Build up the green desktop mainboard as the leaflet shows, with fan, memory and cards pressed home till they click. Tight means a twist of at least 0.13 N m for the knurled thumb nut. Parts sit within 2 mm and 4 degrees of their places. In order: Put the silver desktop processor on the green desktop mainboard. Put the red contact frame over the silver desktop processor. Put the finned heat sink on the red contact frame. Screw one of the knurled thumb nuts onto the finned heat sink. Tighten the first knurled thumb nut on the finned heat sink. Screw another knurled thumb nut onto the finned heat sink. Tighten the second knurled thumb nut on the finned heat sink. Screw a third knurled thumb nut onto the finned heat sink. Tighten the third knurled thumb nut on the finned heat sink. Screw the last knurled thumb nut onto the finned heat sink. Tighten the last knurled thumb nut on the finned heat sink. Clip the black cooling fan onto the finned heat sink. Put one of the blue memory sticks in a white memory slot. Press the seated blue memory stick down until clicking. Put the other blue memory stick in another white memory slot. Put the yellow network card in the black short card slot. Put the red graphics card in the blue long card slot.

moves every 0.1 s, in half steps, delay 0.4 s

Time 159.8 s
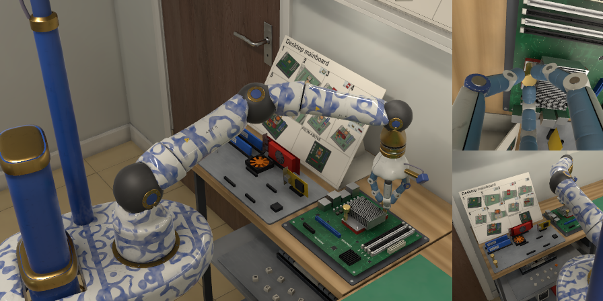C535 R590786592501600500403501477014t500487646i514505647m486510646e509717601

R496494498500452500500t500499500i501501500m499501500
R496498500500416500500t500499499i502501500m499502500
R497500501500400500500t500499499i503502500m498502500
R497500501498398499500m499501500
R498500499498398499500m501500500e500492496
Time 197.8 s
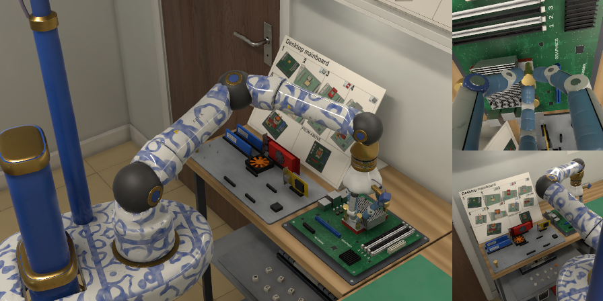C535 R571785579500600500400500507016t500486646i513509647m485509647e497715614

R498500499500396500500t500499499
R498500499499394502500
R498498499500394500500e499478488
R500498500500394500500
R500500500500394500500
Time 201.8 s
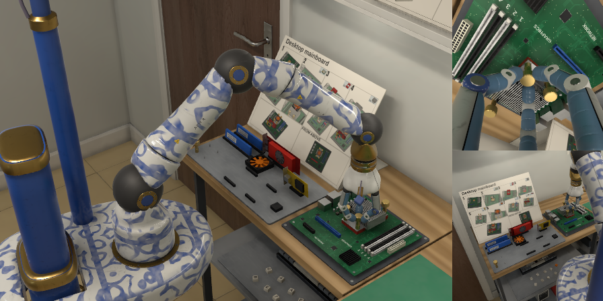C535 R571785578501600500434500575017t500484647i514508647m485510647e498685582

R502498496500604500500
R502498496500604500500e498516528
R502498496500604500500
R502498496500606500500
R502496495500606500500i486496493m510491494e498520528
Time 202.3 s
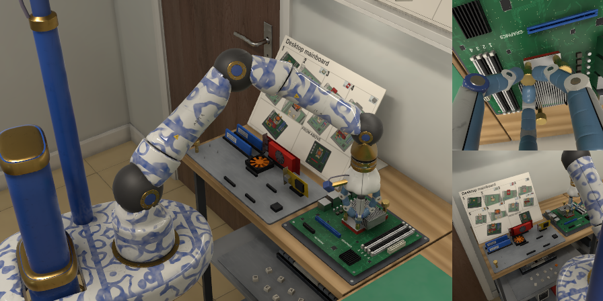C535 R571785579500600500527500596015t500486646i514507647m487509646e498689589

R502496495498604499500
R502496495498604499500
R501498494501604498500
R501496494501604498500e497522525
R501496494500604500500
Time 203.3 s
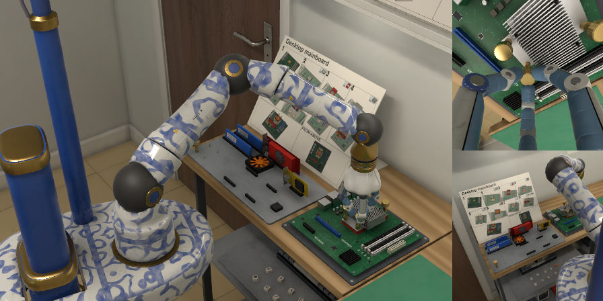C535 R571786579500600501578500437015t500485646i514506646m487508646e497699603

R500496496500604500500e500524515
R499496497500604500500
R499496497500606500500
R499496497500606500500t500510495i490496495e502524514
R501496498500604500500
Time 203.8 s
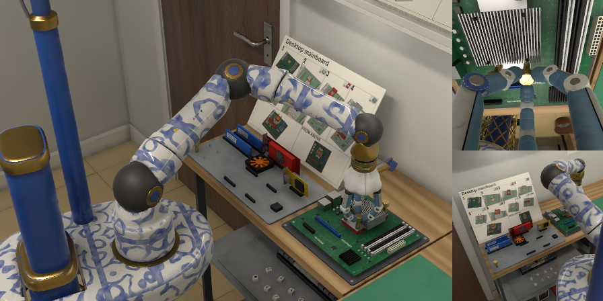C535 R571786579500600501491501400015t500484647i512507646m486507646e497705608

R501496498500604500500i491495495m513495493
R501496498500604500500e503522508
R501496498500598500500
R501496498500562500500
R501496498t500508496i491493495m513492493
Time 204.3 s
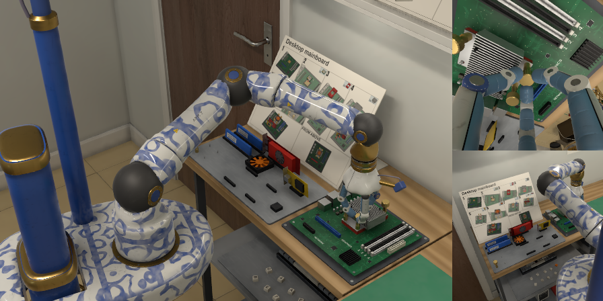C535 R571786579501600500412501453015t500485646i511509645m485507647e497712612

hold
hold
R500496500500494500500t500504498i495496497m507496496
R500494500502484501500t500501500i499500500m500500501
R500494500502450501500t500499500i501501500m499501500e502494496
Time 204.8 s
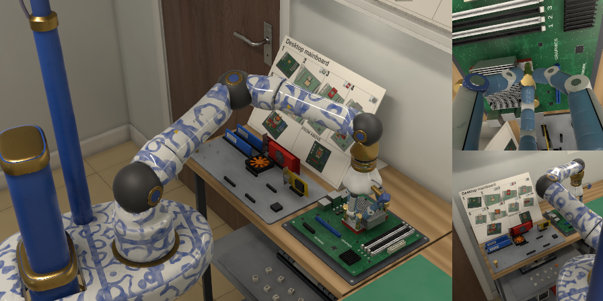C535 R571786579500600500400500509015t500486646i512509646m485509647e497715614

R500496500500414500500t500498500m499501500
R497500501498398499500t500497500i502501500m499501499
R498502499500396500500i502501500m498501500e498480490
R498500499500396500500t500498500i502501500m499501500
R500500500500396500500
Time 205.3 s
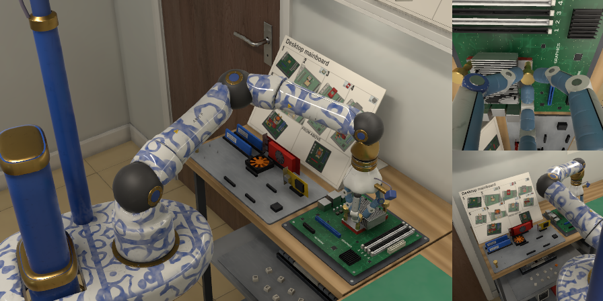C535 R571785579500600500402500482018t500485646i512510646m484509647e498714613

R498498499500396500500i501500500e499480488
R500498500500394500500t500499500i502499500
R500500500500394500500
R499500497500396500500e500478485
R499500497500396500500i501500500
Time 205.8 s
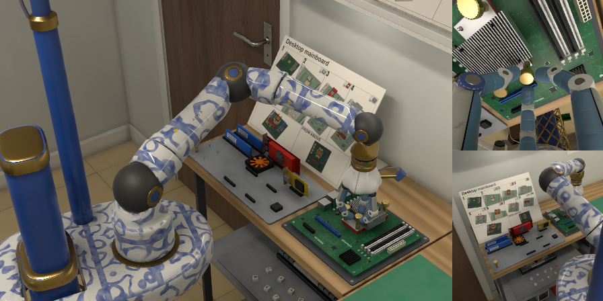C535 R571785579500600500460500408022t500481646i515511646m483510647e497708610

R500500500500396500500
R500498500500396500500e499478482
R501498498500396500500t500499500
R500500500500396500500
R502500501500396500500e501480478
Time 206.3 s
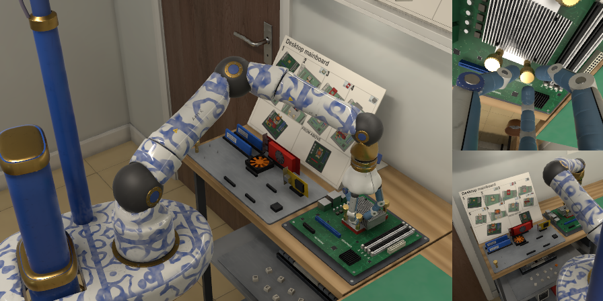C535 R571785579500600500556500417024t500480646i517510646m483511647e497702606

R500498500500396500500
R500498500500394500500
R501500498500394500500e502484477
R500500500500396500500
R501500503500396500500
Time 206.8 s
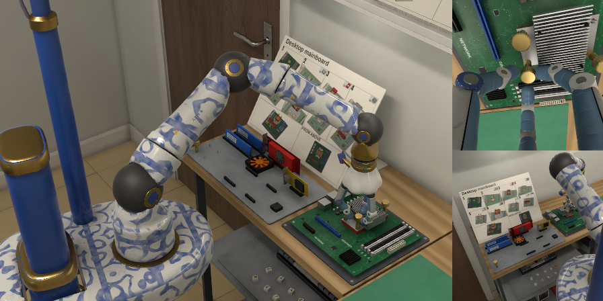C535 R571785578500600500600500501024t500480646i517510646m483511647e497696600

R500498500500396500500e504486476
R500498500500396500500
R498500504500396500500
R499500502500396500500
R500500500500396500500e504490477
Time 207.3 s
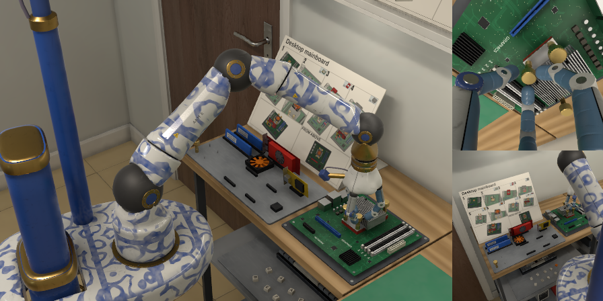C535 R571785579500600500554500584025t500480646i517510646m483511647e497691593

R500500500500396500500
R499500502500402500500
R500498500500440500500
R500498500500480500500
hold
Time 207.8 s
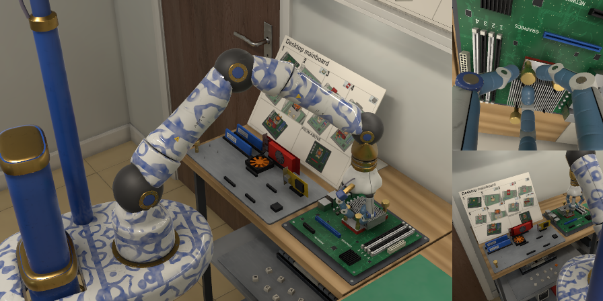C535 R571785579500600500459500591025t500480646i517510646m483511647e498687586

hold
R498502499500512500500t500502500i499499500m503498499
R498502499500530500500t500504500i497498500m505497499
R499502497500560500500m505497500e497506521
R499500497500590500500t500504500i497498500m504497500
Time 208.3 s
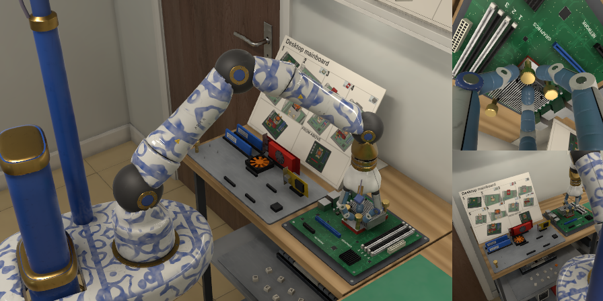C535 R571785579500600500429500570025t500480646i517510646m483511647e498686582

R501500498500604500500t500504500i497498500m499500499
R501500498500606500500t500499500i496498500m499499499
R501500498500604500500t500502499i497499499m505495498e497516531
R501500498500604500500t500505497i492496496m510493496
R501500498498606499500t500509496i487494493m515491493
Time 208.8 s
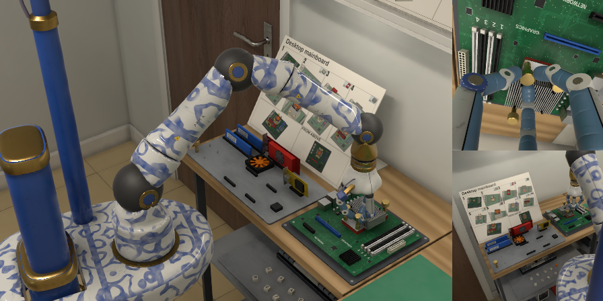C535 R571785579500600500474500597017t500484647i514508646m486509648e498687586

R499500497500606500500t500509496i487494493e496518529
R499500497500606500500
R501498498500604500500t500507497i486495493
R501498498500604500500e497520525
R499498497501606498500m511491493
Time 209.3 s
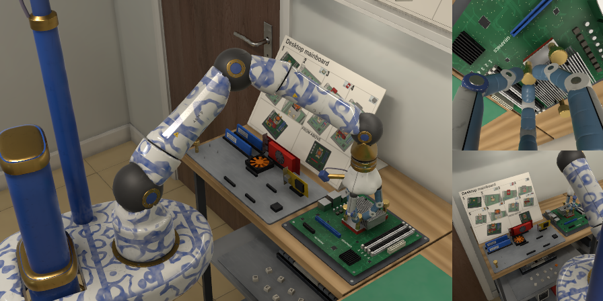C535 R571785579500600500567500574015t500486646i515506647m488509647e497691593

R499498497501606498500t500508496i486496493
R500498496500604500500e500524524
R500498496500604500500
R499498497500606500500
R499498497500606500500e499526522
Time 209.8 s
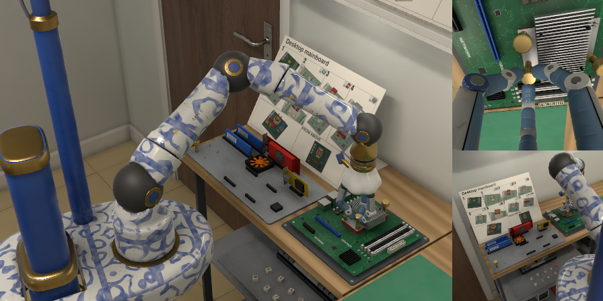C535 R571786579501600500599499483015t500485646i515506647m488508647e497696600

R500498496500606500500i485498493
R499498497500606500500
R500498496500606500500e501526518
R500498496500604500500
R501498498500604500500
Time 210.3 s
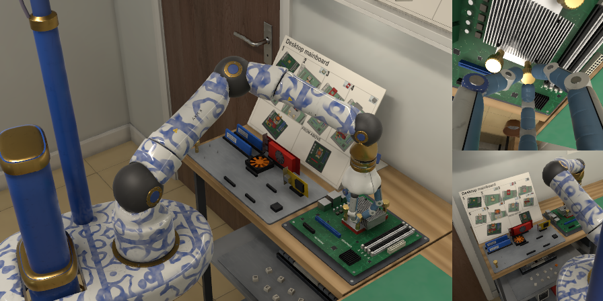C535 R570786579500600500540500408015t500485646i515505646m488508646e497702607

R499498497500606500500i488497494e501524513
R499496497500606500500
R501498498500606500500
R502498496500606500500e501524512
R502496496500604500500
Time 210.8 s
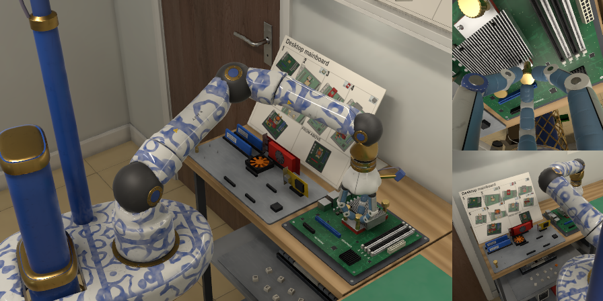C535 R571786579500600500445500417015t500484646i514507646m487507646e497709610

R501496498500598500500i490495495m514493493
R499496497500562500500
hold
hold
hold
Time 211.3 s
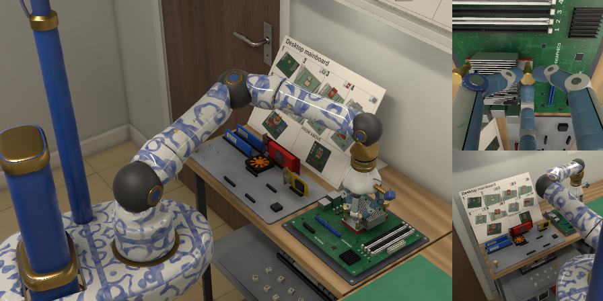C535 R571786579500600500400500500015t500485646i513507646m486508647e497715614

R498500499500500500500
hold
hold
hold
R500500500500500500500
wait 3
R499498497500496500500t500506497i492497496m509494495
R500496496497484501500t500502499i498499499m503498499
R499496497497450501500t500499500i501500500m500501500
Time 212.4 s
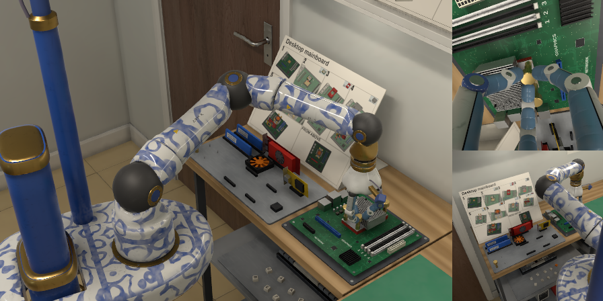C535 R571786579500600500402500519014t500485646i514507646m487508647e497716614

R499496497499414502500t500499500i502500500m500501500e499484493
R499498497499398502500t500498500i502500500m500502499
R498500499499396502500t500498500i502501500m500502499
R498500499500396500500e497478492
R498500499500394500500
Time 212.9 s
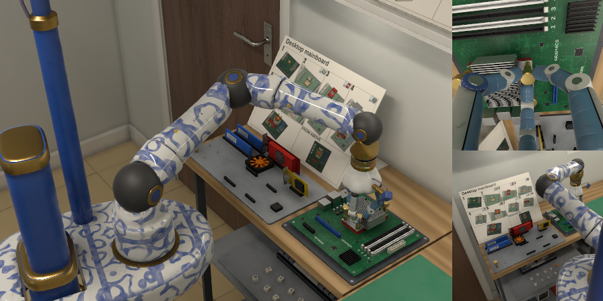C535 R571785579500600499400500493018t500484646i515508647m485508648e497714614

R498500499499394502500t500500499m499500500
R500498500499396502500e499480487
R500498500502396501500
R500500500502394501500
R499500497499396502500t500501500m499500500e500480485
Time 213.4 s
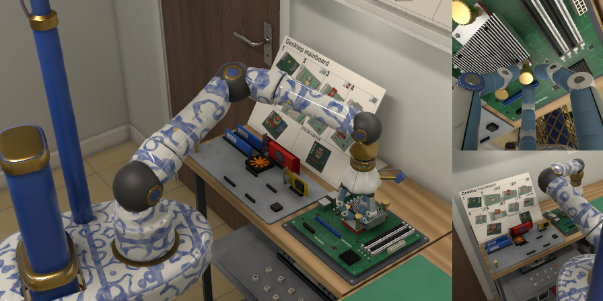C535 R570786579500600499452499412022t500481646i517508646m485510647e497708611

R499500497499396502500
R500498500500396500500
R501498498500396500500e500478480
R500500500499396502500
R502500501499394502500
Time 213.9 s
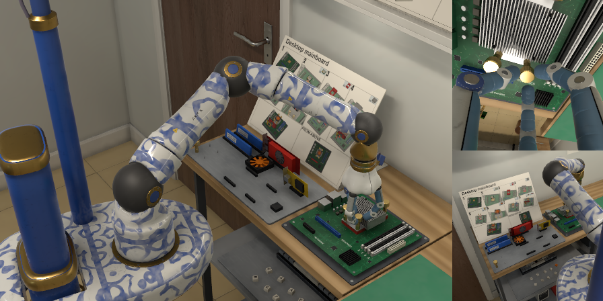C535 R570785578500600499547499412022t500481646i517508646m484510647e497702606

R501498498501394503500e502480477
R500498500501396503500
R499500502500396500500
R500500500500396500500i499499499e502482477
R500498500499396502500t500499501i499500500
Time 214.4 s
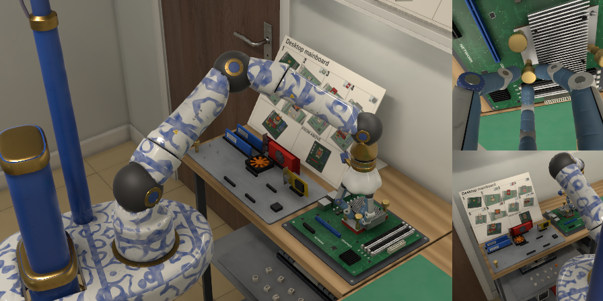C535 R571785578500600499600500492022t500482646i518509647m483510647e497696600

R502500501499402502500
R500502500502440501500
R498506499500480500500
hold
R500502500500500500500
